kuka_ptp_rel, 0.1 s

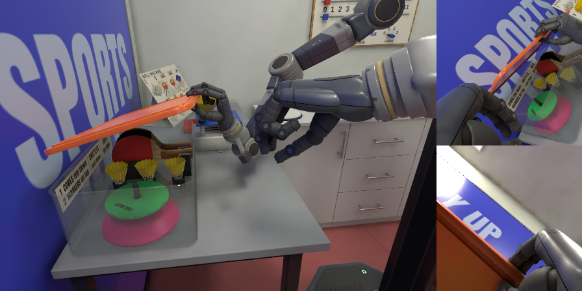R joints 10 54 -112 39 -87 -98 145, 642 -57 286, 94 9 33, -34 15 93, 1, tips 16 39 121, 18 58 124, 4 53 122, -10 42 56, -22 42 51. L joints 80 54 -70 100 91 -58 -45, 518 267 283, 40 -24 -88, -61 65 -45, 6, tips 15 -36 125, 24 -57 125, 6 -58 125, -10 -41 66, -22 -39 60. Torso joints 689. Base. Camera 624 585 435, -7 -91 -40, -100 9 -3

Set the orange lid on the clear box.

R: PTP_REL {A1 -0.84, A2 -0.52, A3 0.29, A4 -1.57, A5 0.15, A6 -0.27, A7 0.78}
R: GRIP(0.0)
L: GRIP(5.7)
